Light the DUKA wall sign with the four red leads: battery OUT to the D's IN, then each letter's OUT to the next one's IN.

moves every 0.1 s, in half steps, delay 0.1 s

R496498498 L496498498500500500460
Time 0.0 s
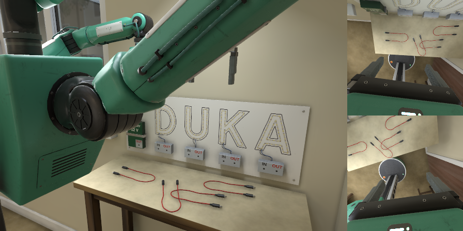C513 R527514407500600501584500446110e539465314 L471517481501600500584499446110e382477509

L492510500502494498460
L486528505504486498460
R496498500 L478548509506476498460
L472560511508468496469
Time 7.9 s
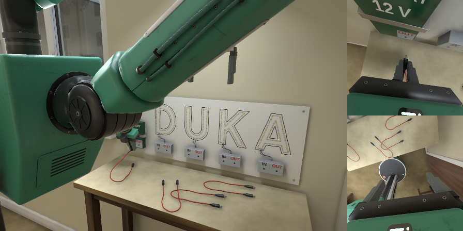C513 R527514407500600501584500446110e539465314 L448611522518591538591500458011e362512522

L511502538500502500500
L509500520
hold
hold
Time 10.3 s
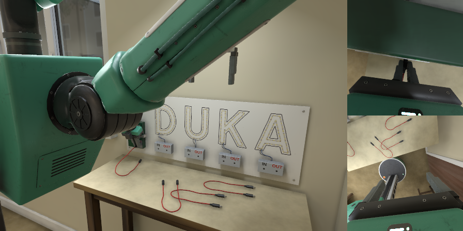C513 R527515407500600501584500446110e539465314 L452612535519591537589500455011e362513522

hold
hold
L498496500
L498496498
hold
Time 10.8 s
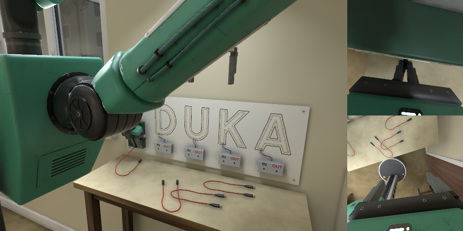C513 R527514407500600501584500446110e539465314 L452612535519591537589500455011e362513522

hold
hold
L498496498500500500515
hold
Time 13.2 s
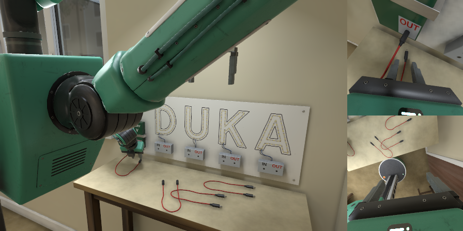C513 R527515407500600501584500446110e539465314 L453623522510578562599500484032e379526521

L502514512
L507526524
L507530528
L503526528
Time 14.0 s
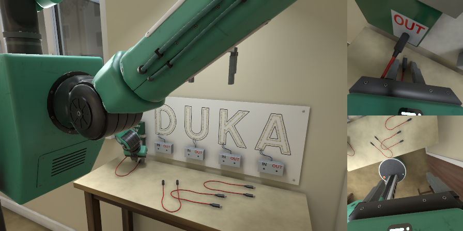C513 R527514407500600501584500446110e539465314 L455633531509578562599500485032e380532520

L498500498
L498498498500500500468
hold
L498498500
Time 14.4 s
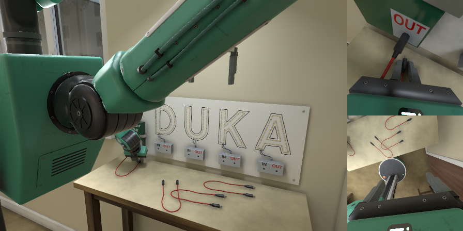C513 R527515407500600501584500446110e539465314 L455633531509578562599500485012e380532520

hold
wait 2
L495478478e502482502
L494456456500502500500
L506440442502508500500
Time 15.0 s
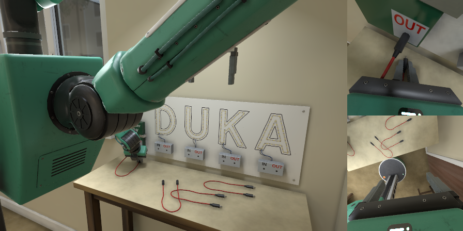C513 R527515407500600501584500446110e539465314 L455631530510578562599499485011e380530520

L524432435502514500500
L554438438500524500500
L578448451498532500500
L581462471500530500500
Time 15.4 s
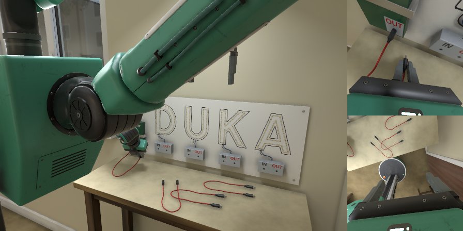C513 R527514407500600501584500446110e539466314 L461618516517577561597500474011e384523520

L570472489500524500500
L548484510500516500500
L527494525
L511500518500502498500
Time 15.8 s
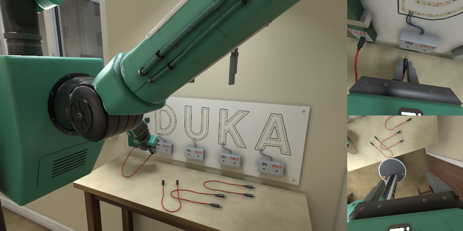C513 R527515407500600501584500446110e539465314 L478612515527578557590500457011e392518518

L502498506
hold
hold
L498500498494500502500
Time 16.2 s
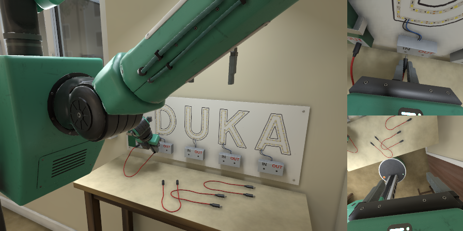C513 R527514407500600501584500446110e539466314 L479612516528578557590500456011e392518518

L496500498488502506500
L496498498488502506500
L496496496490500504500
hold
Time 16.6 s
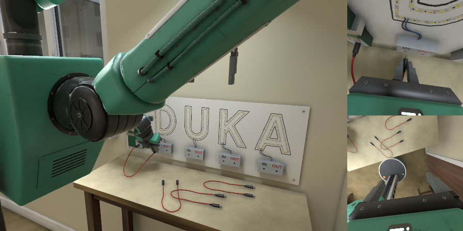C513 R527515407500600501584500446110e539466314 L479612516526582551590500456011e391517518

hold
L498498500
hold
hold
L496498504498500500500e500494500
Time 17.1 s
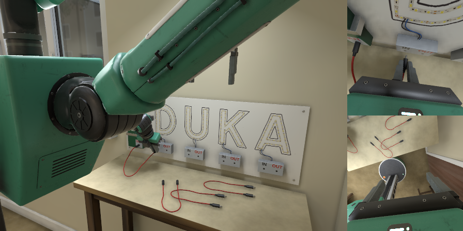C513 R527515407500600501584500446110e539466314 L479612516525583550590500456011e391517518

L496500508494500502500
L496500512494500504500
L496500512494500502500
L498498510
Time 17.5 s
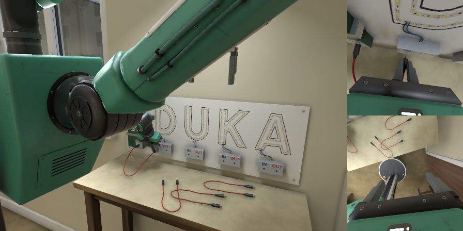C513 R527515407500600501584500446110e539465314 L479612518523585547590500456011e390516518

L500498508
L502498510
L505498514
L507498518
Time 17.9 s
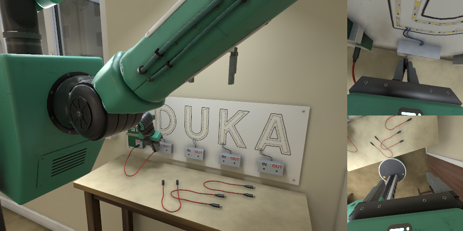C513 R527514407500600501584500446110e539465314 L479612520523586545590500456011e390516518

L509498524502500500500
L511498526
L509498524
L509498522
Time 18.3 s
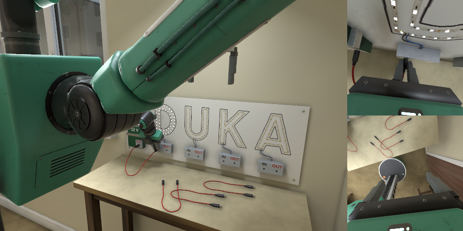C513 R527514406500600501584500446110e539465314 L480612522522587544590500456011e390516518

L507498520
L502498510
L498498502
L498498500
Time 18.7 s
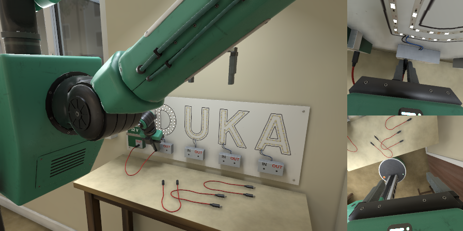C513 R527515407500600501584500446110e539465314 L480612522522587545590500456011e390516518

hold
hold
hold
L498498500
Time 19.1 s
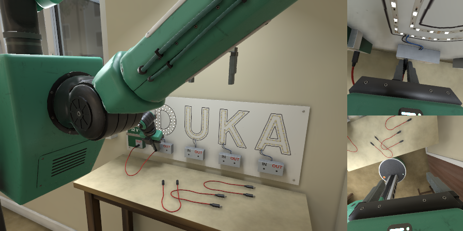C513 R527514407500600501584500446110e539465314 L480612522522586546590500456011e390516518

L498498498
hold
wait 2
L496498498
L496498498500502500515
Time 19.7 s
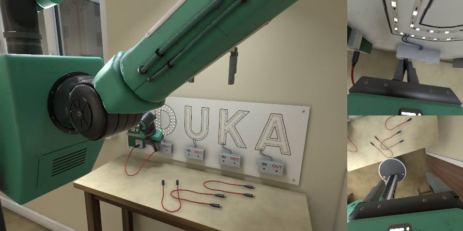C513 R527515407500600501584500446110e539465314 L480612522523586546590500456011e390516518

hold
hold
hold
L496496498
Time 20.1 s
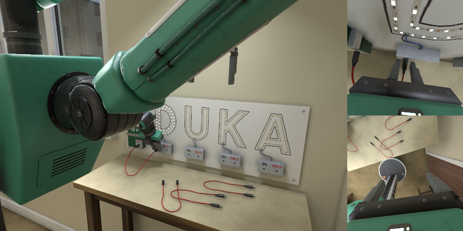C513 R527514407500600501584500446110e539465314 L480612522523586546589500455026e390516518

L491482486
L487466468500498500506
L490464442498490500500
L499474422496482500500
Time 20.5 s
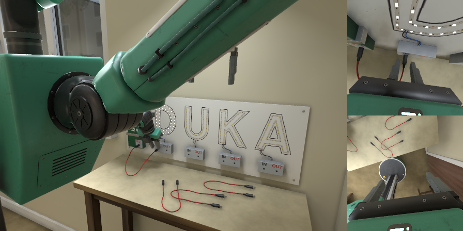C513 R527514407500600501584500446110e539465314 L479606515521586546591500458026e390513518

L513494413496474502500
L523512413496470502500e581522471
L527520413494468502500e585526465
L527522411494468502500
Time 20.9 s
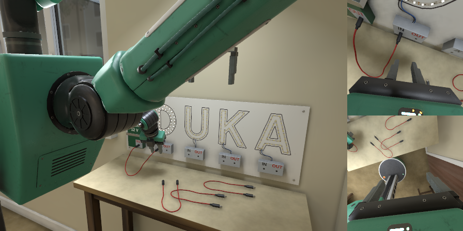C513 R527515407500600501584500446110e539465314 L483608496510588546598500478032e406516512

L527522411494468502500
L525526413494470500500
L519542429494474498500
L514558449496482500500
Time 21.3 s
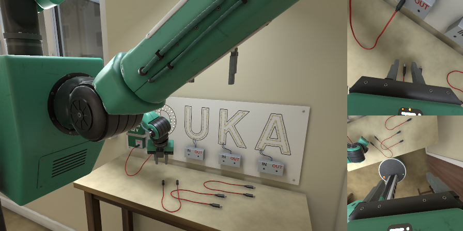C513 R527514407500600501584500446110e539465314 L489613479500590544600500499032e418522505

L507554474498490500500
L502542490
L496522498
hold
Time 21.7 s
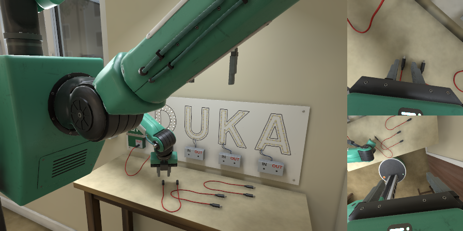C513 R527515407500600501584500446110e539465314 L491624474497591542600500506032e424532500

hold
hold
L498518500500502500500
L496536498
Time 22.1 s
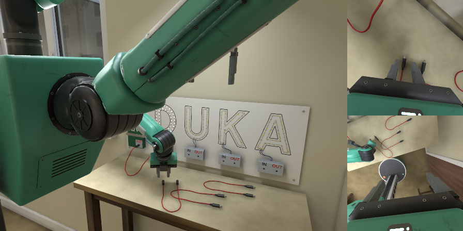C513 R527514407500600501584500446110e539465314 L490625474498591542600500505032e424532500

L494540498500502500500
L496530500
L498518498
L498506498
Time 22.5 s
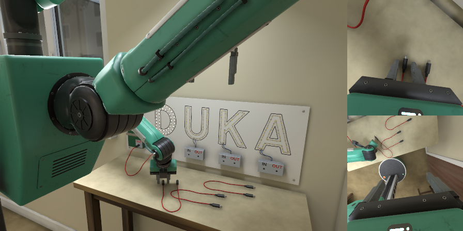C513 R527515407500600501584500446110e539465314 L490633474498591542600501504032e425537499

hold
L496498500500500498468
hold
L498498500
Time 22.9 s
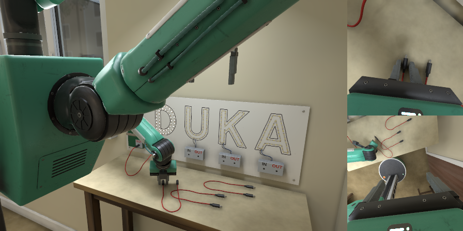C513 R527515407500600501584500446110e539465314 L490633474498591542600500504013e425538499

hold
hold
hold
L496474500
L496448506500504500500
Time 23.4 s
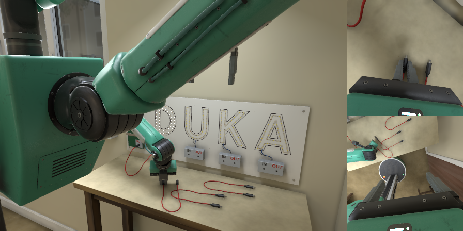C513 R527515407500600501584500446110e539465314 L490633474498591542600500504011e425538499

L493436524500512500500
L490436542500522500500
L488450554500528500500
L488466562500532500500
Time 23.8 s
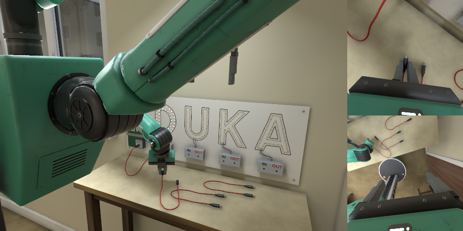C513 R527515407500600501584500446110e539465314 L489620480504591542600500492011e417526506

L488476564500534500500
L488476564500534500500
L490476562500530500500
L496480562500526500500
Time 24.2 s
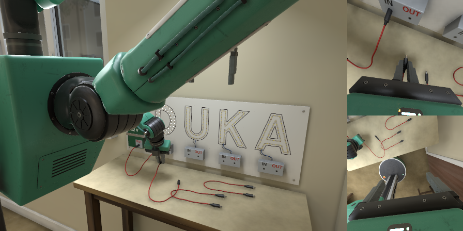C513 R527515407500600501584500446110e539465314 L487615493513591540595500470011e408521511

L504488556500518500500
L510494550500510500500
L512498542
L511500534500502498500
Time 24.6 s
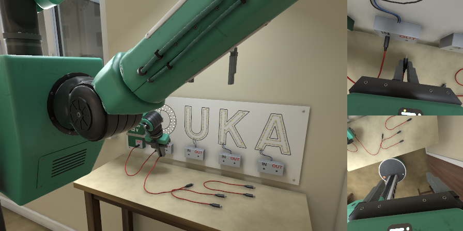C513 R527514407500600501584500446110e539465314 L488612506518591538590500456011e401518514

L507500518
hold
hold
hold
